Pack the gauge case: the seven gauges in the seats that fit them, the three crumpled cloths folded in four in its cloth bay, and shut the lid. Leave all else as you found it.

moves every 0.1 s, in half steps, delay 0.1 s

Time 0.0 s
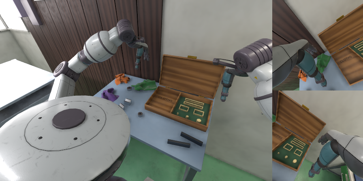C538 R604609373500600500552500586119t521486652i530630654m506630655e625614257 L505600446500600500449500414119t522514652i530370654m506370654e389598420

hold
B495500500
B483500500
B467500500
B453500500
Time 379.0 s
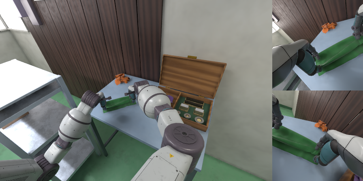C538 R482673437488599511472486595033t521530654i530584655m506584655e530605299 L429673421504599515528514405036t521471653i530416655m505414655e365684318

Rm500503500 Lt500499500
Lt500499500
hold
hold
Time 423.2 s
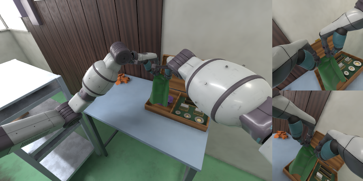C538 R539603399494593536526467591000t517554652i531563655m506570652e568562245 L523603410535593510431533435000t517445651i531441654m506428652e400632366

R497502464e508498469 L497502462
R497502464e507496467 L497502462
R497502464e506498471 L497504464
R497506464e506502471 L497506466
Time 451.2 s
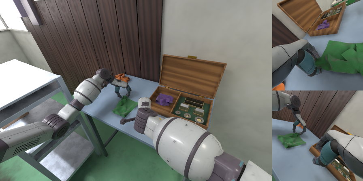C538 R504647376504593538511462592038t522528654i530587655m506587655e569585241 L463676451502600498403502477038t521471653i530413654m506412654e376649360

hold
L500502500
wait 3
L500502500
L500504500
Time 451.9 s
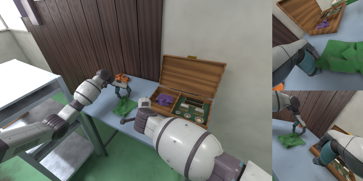C538 R504647376504593538511462592038t522528654i530587655m506587655e569585241 L463677451502600498403502477038t521471653i530413654m506412654e376650360

L500506500
L500506500
L500506500
L500508500
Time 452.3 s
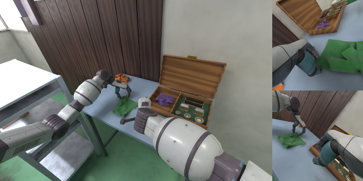C538 R504646376504593538511462592038t522528654i530587655m506587655e569585241 L463678451502600498403502477038t521471653i530413654m506412654e376650359

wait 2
Lt500497500i500503500m500503500
Lt500495500i500504500m500504500
Lm500504500
Lt500495500i500504500m500504500
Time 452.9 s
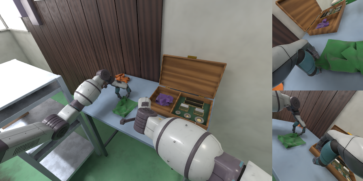C538 R503647376504593538511462592038t522528654i530587655m506587655e569585241 L463678451502600498403501477034t521470653i530416654m506416654e376650360

Lt500495500i500504500m500504500
L502506502t500495500i500504500m500504500
Lt500494500i500504500m500504500
L502508500t500494499i500504500m500504500
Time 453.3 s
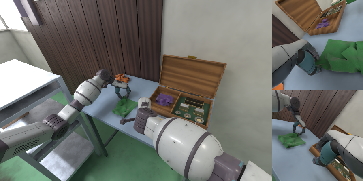C538 R504647376504593538511462592038t522528654i530587655m506587655e569585241 L463678451502600498403501477026t521466654i530420654m506420654e376650360

Lt500494499i500504500m500504500
Lt500494499i500504500m500504500
Lt500495500i500504500m500504500
Li500505500m500505500
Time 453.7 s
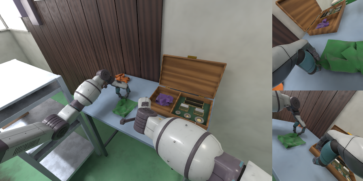C538 R504646376504593538511462592038t522528654i530587655m506587655e569585241 L463678451502600498403502477015t521461653i530425654m506426654e376650360

Lt500496500i500505500m500505500
Lt500495500i500505500m500505500
Lt500494500i500505500m500505500
Lt500494500i500505500m500505500
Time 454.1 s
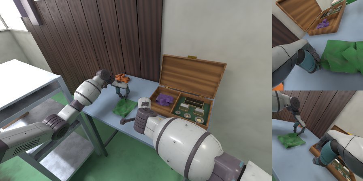C538 R504646376504593538511462592038t522528654i530587655m506587655e569585241 L463678451502600498403502477006t521458654i530431655m506432654e376650360

Lt500493500i500506500m500505500
Lt500493500i500506500m500505500
Lt500491499i500506499m500505500
L500508502t500490499
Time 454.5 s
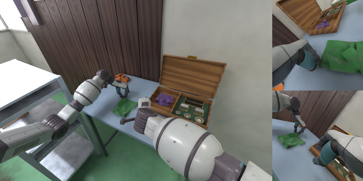C538 R504646376504593538511462592038t522528654i530587655m506587655e569585241 L463678451502600499403502477000t521455655i530435656m506436655e376650360

Lt501481494i499512496m500505497
L500508500t503468488i499520492m500510495
Lt505457480i498527487m501513492
Lt505458481
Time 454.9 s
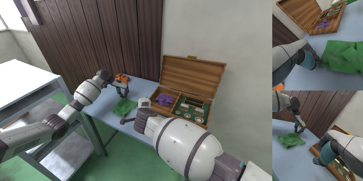C538 R504647376504593538511462592038t522528654i530587655m506587655e569585241 L463677451502600499403502477000t520454655i528437655m505439655e376650360

hold
Li498524488
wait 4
L500506502
hold
L500508500m500512494
hold
L500508500
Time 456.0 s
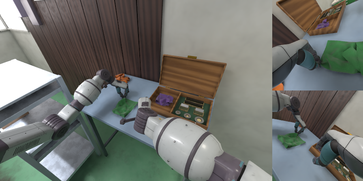C538 R504646376504593538511462592038t522528654i530587655m506587655e569585241 L463677451502600498403502477000t520452654i530440654m505439654e376650360

hold
Lt508468485
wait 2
L500508500
hold
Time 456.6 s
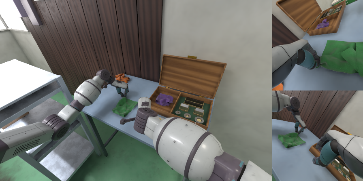C538 R504646376504593538511462592038t522528654i530587655m506587655e569585241 L464678451502600499403502477000t518445652i530440654m504441654e376650359

hold
L500494502
L500484502
L500468502
L500456500502500500500
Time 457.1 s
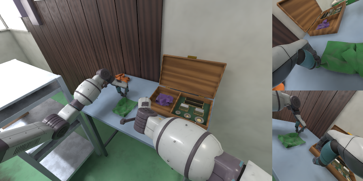C538 R504647376504593538511462592038t522528654i530587655m506587655e569585241 L464675451502600498403502477000t518445652i530440654m504441654e376649360

L498446500501506496500
L498448500501514490500
L496448503500520486500
L498452502500520486500t504504501i499497501m502495501
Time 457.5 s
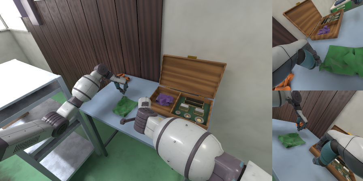C538 R504646376504593538511462592038t522528654i530587655m506587655e569585241 L463665451507600499402507483000t518445652i530440654m504441654e375647362

L498460502499516490500i499495501
L500472502499510492500
L500484502499506496500
Lt504494498i500503499m500502499
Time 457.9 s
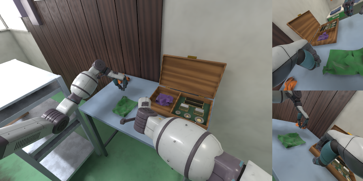C538 R504647376504593538511462592038t522528654i530587655m506587655e569585241 L464657452514599498401514493000t519448653i530436655m505436655e376643365

Lt503491497i500506498m500503498
Lt502494498i500504498m500502499
Lt502498499i500502499m501501499
Lt502500500i500500499m501500500
Li500501500
Lt501498499
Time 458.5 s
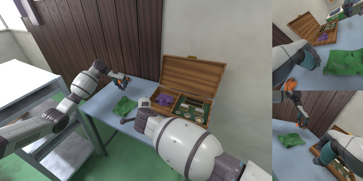C538 R504647376504593538511462592038t522528654i530587655m506587655e569585241 L464657452514599498401514494000t520448653i530435655m506436654e376643365

Lt501498499
L500502498500494500500t501504500i500496500m499495500
L501506496498486502500t501515501i501485501m499486501
L501510492499478504500t501522501i501481500m500482501
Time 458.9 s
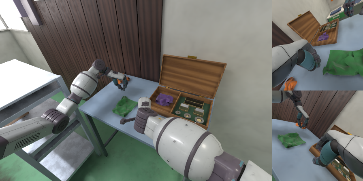C538 R504647376504593538511462592038t522528654i530587655m506587655e569585241 L463658451513599498401513489002t520453653i531430655m506431655e375644364

L503510492499472504500i500482500m500485499
L503512490501468504500i499490499m500490499
L505512489501466504500
L503512490499468506500
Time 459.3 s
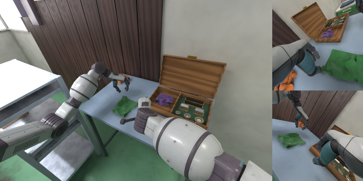C538 R504647376504593538511462592038t522528654i530587655m506587655e569585241 L464660449510599500406510468036t521470653i530413655m505415654e373650360

L503512492499468506500t501500500i500501500
L503514492499468506500
L503514492499468504500
L503512492501468504500
